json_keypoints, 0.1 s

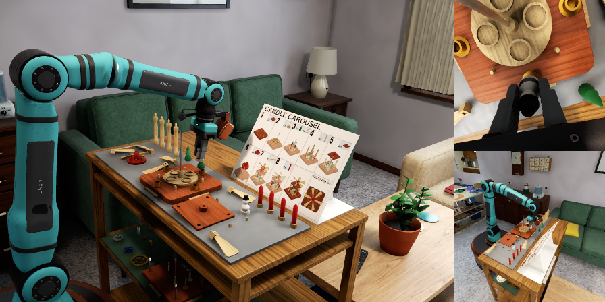R 639 -11 111, -13 2 -99, 14 99 0, 24. Base. Camera -205 -1133 675, 61 70 -36, 77 -64 4
{"arm": {"points": [655.2, -13.8, 230.2, 636.0, -33.0, 111.3, 642.2, 10.4, 111.4]}, "base": [0.0, 0.0, 0.000]}

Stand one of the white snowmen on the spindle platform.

{"arm": {"points": [611.6, -19.0, 220.0, 589.4, -27.9, 101.1, 604.4, 4.1, 101.2]}, "base": [0.1, 0.1, 0.000]}
